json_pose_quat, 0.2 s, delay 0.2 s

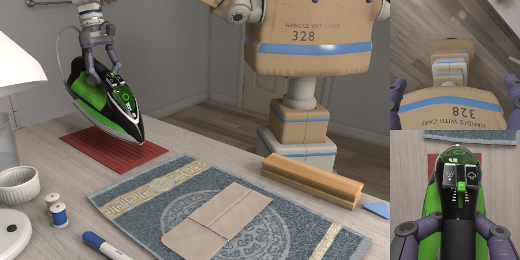R 304 -683 941, 21 18 -96, 65 -76 0, 0, tips 0 -6 143, 0 5 142. L 279 -49 1154, 0 0 -100, 0 -100 0, 126, tips 0 75 146, 0 -74 147. Camera 1166 -524 1184, -91 8 -41, 9 100 0
{"right": {"position": [0.304, -0.683, 0.941], "rotation": [0.049, -0.929, -0.342, -0.132], "gripper": 0.000, "thumb": [0.000, -0.006, 0.143], "index": [0.000, 0.005, 0.142]}, "left": {"position": [0.279, -0.049, 1.154], "rotation": [0.001, -1.000, 0.000, 0.001], "gripper": 0.126, "thumb": [0.000, 0.075, 0.146], "index": [0.000, -0.074, 0.147]}}

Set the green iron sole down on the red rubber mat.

{"right": {"position": [0.292, -0.696, 0.900], "rotation": [0.053, -0.921, -0.364, -0.129], "thumb": [0.000, 0.017, 0.129], "index": [0.000, -0.026, 0.122]}, "left": {"position": [0.280, -0.048, 1.154], "rotation": [0.002, -1.000, 0.000, 0.001]}}
